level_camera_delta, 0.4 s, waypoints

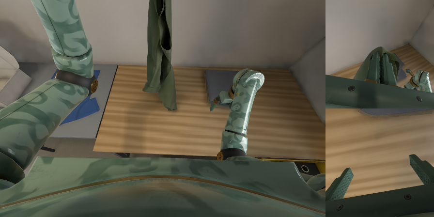R 309 551 306, 0 100 0, 100 0 -2, 110. L -19 65 392, 61 38 70, 75 0 -66, 4. Base. Camera 1455, 0 87 49, 100 0 0

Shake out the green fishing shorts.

R500500500 L500499500500500500496 B500500500
